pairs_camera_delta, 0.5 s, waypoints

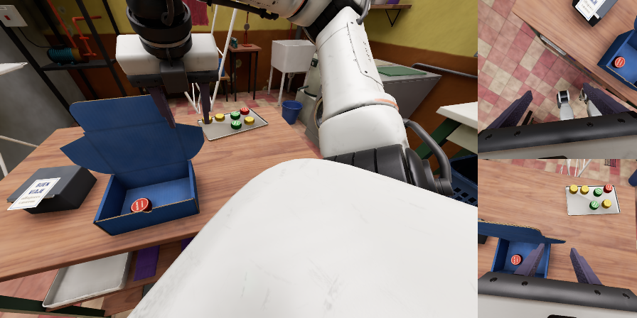R -114 -91 365, -11 39 91, 97 -17 19, 66. L -395 165 137, 0 73 68, 54 -58 61, 128. Base. Head -57 43. Camera 1214, 0 -73 -68

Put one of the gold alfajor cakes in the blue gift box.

R: position x=+75 y=-81 z=+107 rotation rx=-0.2 ry=+6.6 rz=+2.9 | L: position x=+0 y=+0 z=+0 rotation rx=+0.0 ry=+0.0 rz=+0.0
